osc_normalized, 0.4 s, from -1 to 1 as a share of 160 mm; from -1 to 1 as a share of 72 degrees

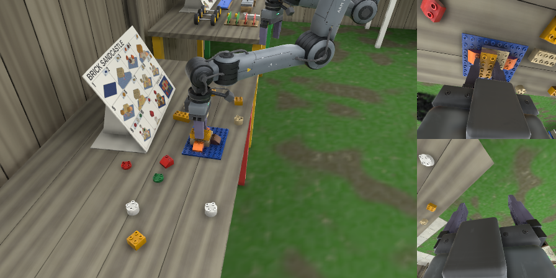R 390 38 169, 0 0 -100, 0 -100 0, 94. L 264 611 55, 0 0 -100, 49 -87 0, 31. Base. Camera -294 1199 660, 52 -59 -62, -75 -67 0

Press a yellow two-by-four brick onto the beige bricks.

[0.000, 0.000, 0.000, 0.000, 0.000, 0.000, -1.00, 0.000, 0.000, -0.012, 0.000, 0.000, 0.000, 0.99, 0.000, 0.000, 0.000]
